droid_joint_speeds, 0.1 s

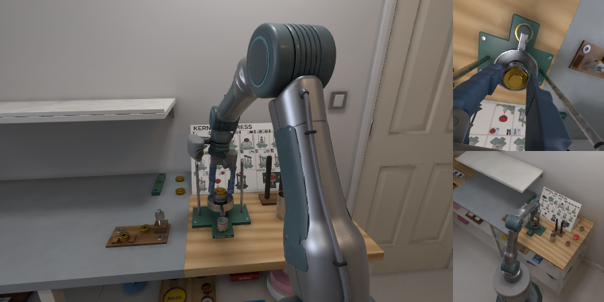R joints -13 19 102 10 57 7, 533 151 112, 0 14 -99, -1 99 14, 48. Torso joints 71. Base. Camera -180 167 515, 93 -8 -35, -9 -100 -1

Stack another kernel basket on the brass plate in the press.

[0.00, -0.07, -0.05, -0.01, 0.12, 0.03, 0.47, 0.000, 0.000, 0.000, 0.00]
